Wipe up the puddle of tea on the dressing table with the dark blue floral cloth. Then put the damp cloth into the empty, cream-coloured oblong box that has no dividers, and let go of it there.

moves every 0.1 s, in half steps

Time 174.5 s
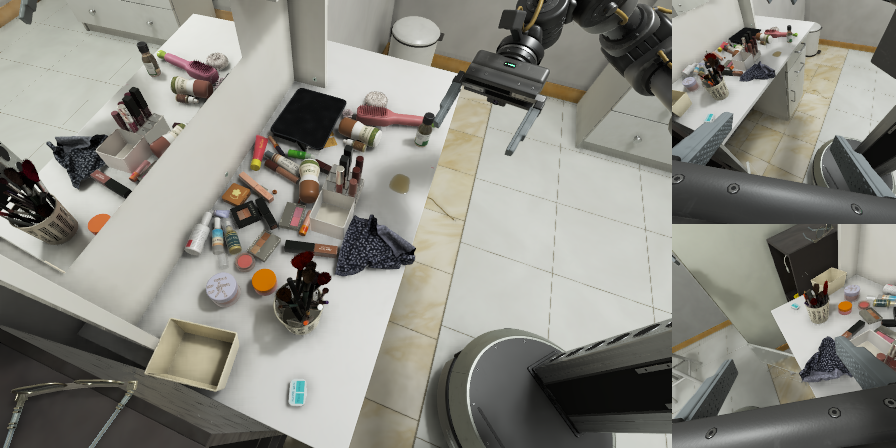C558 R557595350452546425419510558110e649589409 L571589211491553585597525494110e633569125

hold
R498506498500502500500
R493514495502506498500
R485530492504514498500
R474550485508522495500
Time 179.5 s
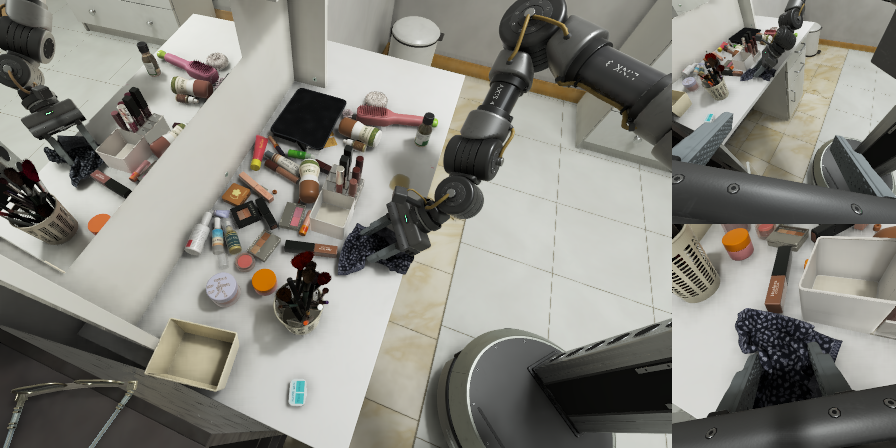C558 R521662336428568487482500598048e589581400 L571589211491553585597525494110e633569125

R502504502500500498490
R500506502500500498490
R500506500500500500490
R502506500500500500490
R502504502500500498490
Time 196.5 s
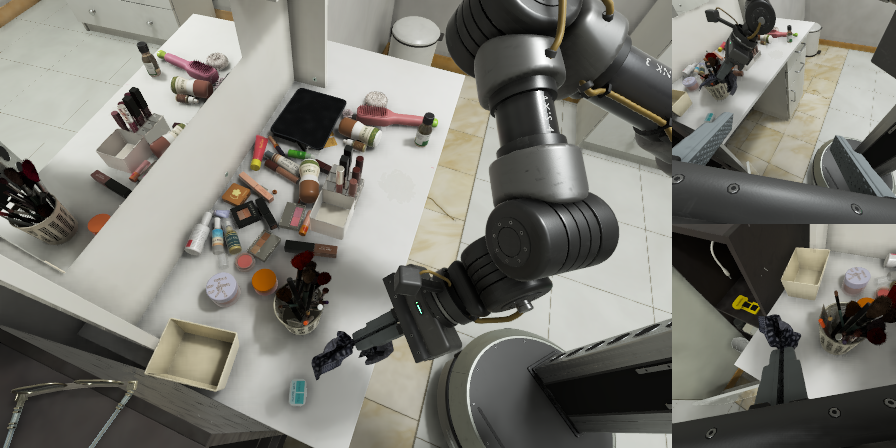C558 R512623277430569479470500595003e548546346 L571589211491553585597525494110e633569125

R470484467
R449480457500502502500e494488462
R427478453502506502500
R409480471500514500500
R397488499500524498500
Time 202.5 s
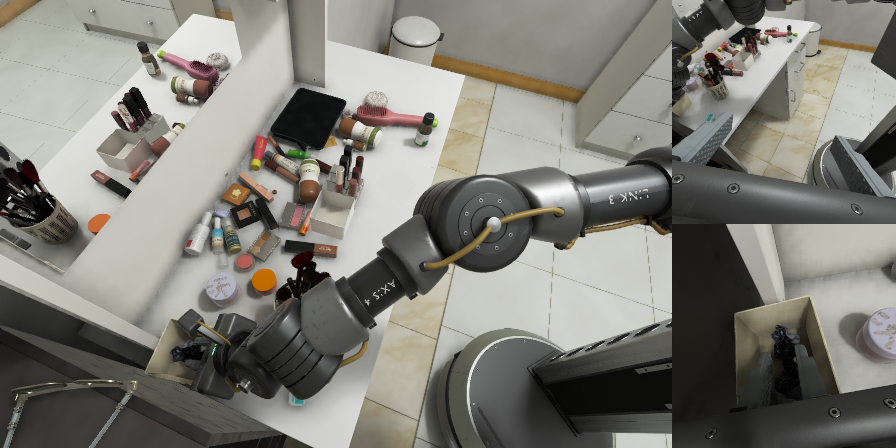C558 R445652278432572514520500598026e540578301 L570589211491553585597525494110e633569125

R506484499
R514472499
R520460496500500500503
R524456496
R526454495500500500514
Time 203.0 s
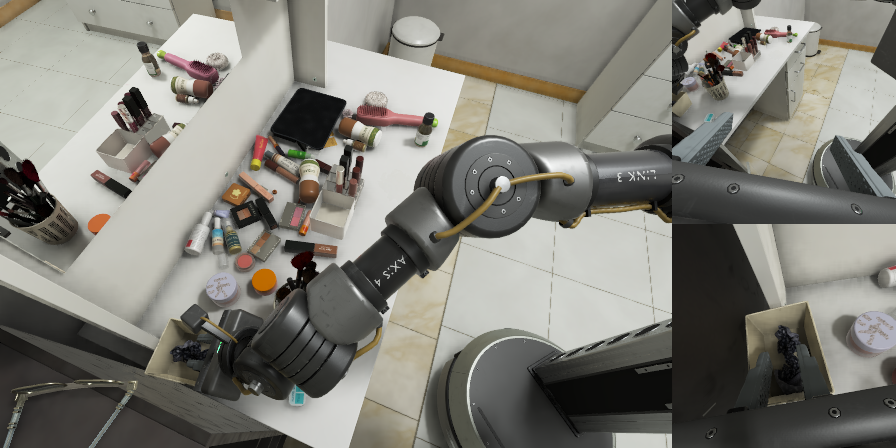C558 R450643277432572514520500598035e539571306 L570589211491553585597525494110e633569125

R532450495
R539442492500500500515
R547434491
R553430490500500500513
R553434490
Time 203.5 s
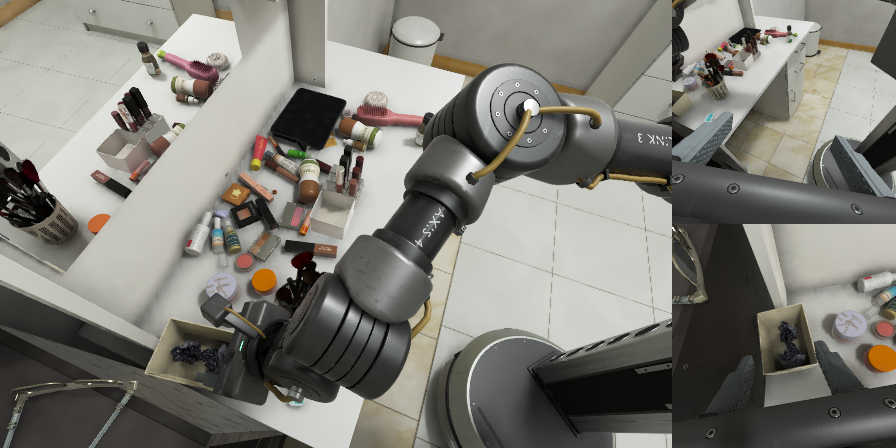C558 R462626275431571514520500598067e540558314 L570589211492553585597525494110e633569125

R549440489500500498503
R535456492
R524472496
R512486499
hold
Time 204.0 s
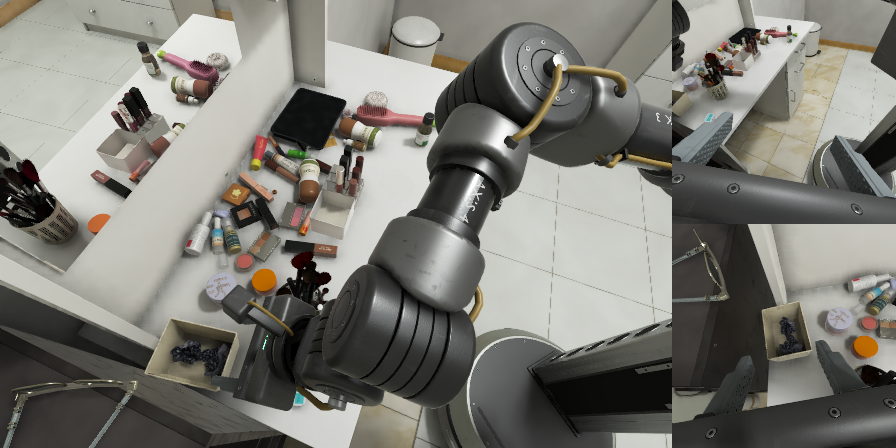C558 R469617274432572514520500598070e542550316 L570589211492553585597525494110e633569125

hold
hold
hold
hold
hold
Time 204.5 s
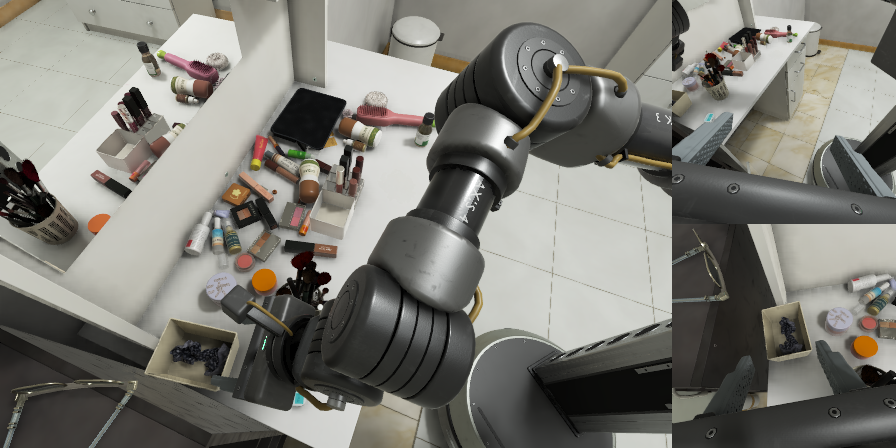C558 R469617274432572514520500598070e542550316 L570589211491553585597525494110e633569125

hold
hold
hold
hold
hold
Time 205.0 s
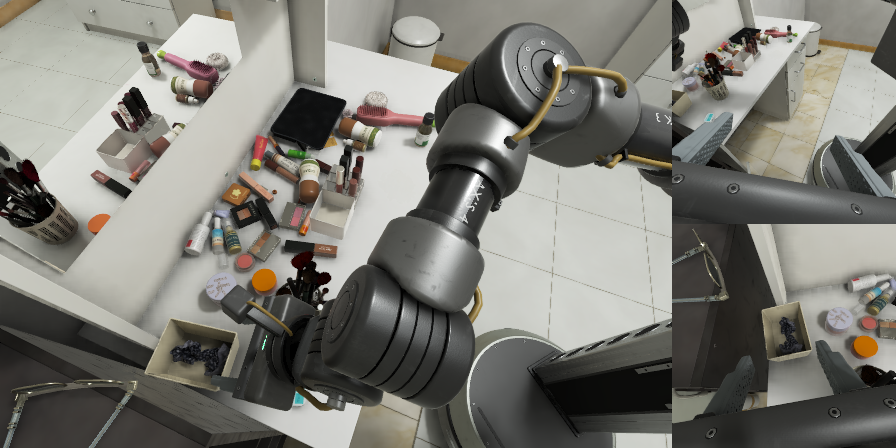C558 R469617274432572514520500598070e542550316 L570589211491553585597525494110e633569125

hold
hold
hold
hold
hold
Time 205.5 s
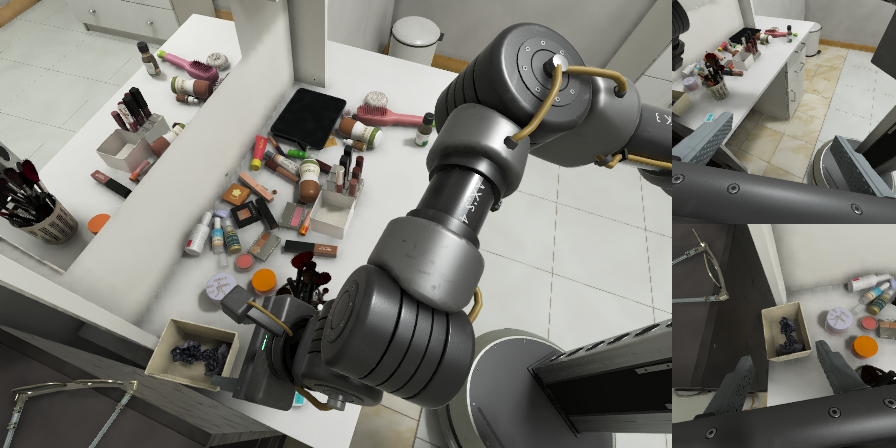C558 R469617274432572514520500598070e542550316 L570589211491553585597525494110e633569125

done
